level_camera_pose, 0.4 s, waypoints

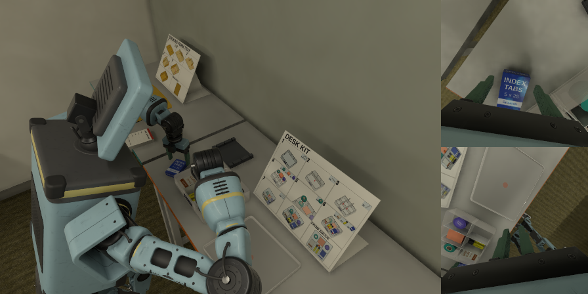R -69 776 608, -1 100 -1, -22 -1 -97, 19. L -251 971 1072, -1 100 0, 89 1 -46, 84. Base. Camera 1012, -4 65 76, 100 6 0
R483694402499600499478499403019 L437743518499600500589501454084 B500500500

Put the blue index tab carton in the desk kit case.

L437746518499600500589501454084
